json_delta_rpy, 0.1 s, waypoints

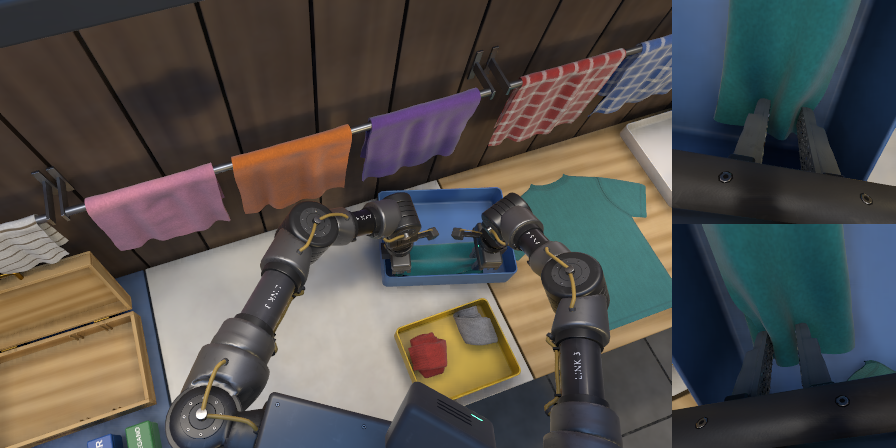R 621 -181 31, -4 4 -100, 96 27 -3, 22. L 565 15 32, 0 -13 -99, -96 -27 4, 26. Camera 79 79 1284, 41 9 -91, 23 -97 0

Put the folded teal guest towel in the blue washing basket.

{"right": {"position": {"x": 0.1, "y": -0.4, "z": -1.1}, "rotation": {"roll": 0.0, "pitch": 0.0, "yaw": -0.1}, "grip": 0.31}, "left": {"position": {"x": 0.3, "y": 0.7, "z": -1.7}, "rotation": {"roll": 0.1, "pitch": -0.3, "yaw": 0.0}, "grip": 0.33}}
